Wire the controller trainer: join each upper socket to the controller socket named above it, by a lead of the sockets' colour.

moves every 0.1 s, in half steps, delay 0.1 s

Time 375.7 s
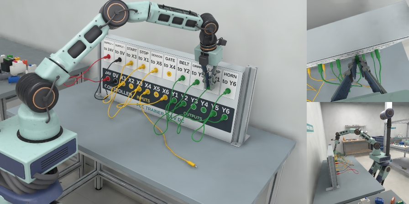C524 R568635608518595527582500443011e472560564

R521496531505500494500
R520496533505500494500
R522496537
R522496539505500494500
R516496534505500494500
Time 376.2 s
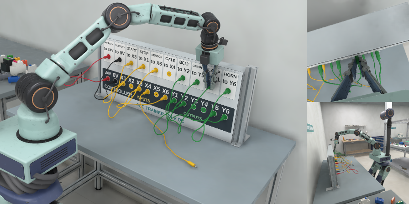C524 R568635608517595525582500443011e474563565

R504496519
R497496506
R495496506
hold
R497494508502498500500
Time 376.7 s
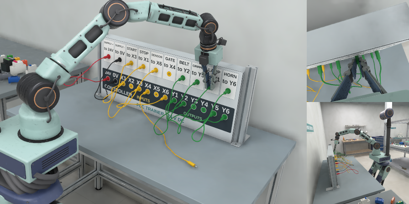C524 R568635608519595526582499443011e471560564

hold
hold
R498500500500500500500
hold
hold
hold
